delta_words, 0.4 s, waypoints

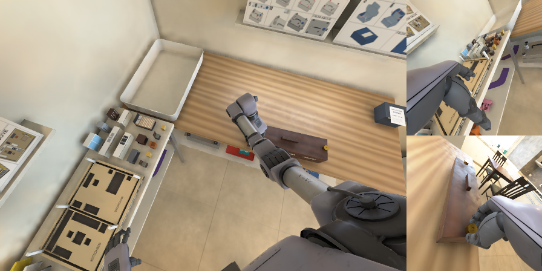R 286 840 370, 1 100 0, 75 0 -66, 21, tips 16 28 124, 22 65 126, 5 63 125, -12 43 55, -28 40 51. L -265 730 -144, -7 99 10, 51 12 -85, 96, tips 15 12 123, 26 -105 124, 5 -106 125, -16 -106 122, -40 -102 103. Base. Head -31 68. Camera 1731, 0 92 38, 100 0 0

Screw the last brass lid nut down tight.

R up 3 away 2 ccw 37 open 3t500499500i500502500m500502499r500500500l500500500 L away 1 B500500500 E501500
